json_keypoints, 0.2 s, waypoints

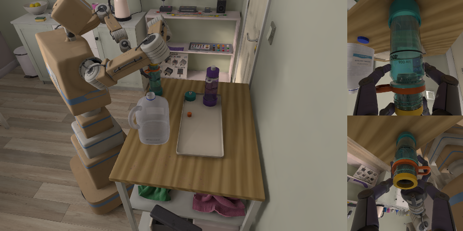R 394 -152 221, -2 50 -86, -100 -4 0, 48, tips 0 -32 146, 0 32 147. L 389 -147 145, 30 -78 -54, 94 35 1, 65, tips 0 45 146, 0 -37 146. Base. Camera -199 -1179 847, 43 62 -66, 81 -59 -3
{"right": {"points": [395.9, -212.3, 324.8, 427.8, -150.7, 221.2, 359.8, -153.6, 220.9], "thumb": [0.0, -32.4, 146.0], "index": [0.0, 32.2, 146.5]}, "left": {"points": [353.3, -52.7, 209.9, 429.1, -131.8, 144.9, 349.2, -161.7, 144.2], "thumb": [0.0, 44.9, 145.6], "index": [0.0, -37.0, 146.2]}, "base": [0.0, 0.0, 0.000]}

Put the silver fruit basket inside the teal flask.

{"right": {"points": [396.0, -211.5, 327.0, 435.4, -150.5, 222.8, 352.5, -153.3, 222.9], "thumb": [0.0, -42.3, 146.2], "index": [0.0, 42.3, 146.7]}, "left": {"points": [353.4, -52.8, 208.7, 422.5, -134.3, 143.5, 356.1, -159.2, 142.9], "thumb": [0.0, 8.1, 136.2], "index": [0.0, 14.5, 123.3]}, "base": [0.5, 0.7, 0.001]}
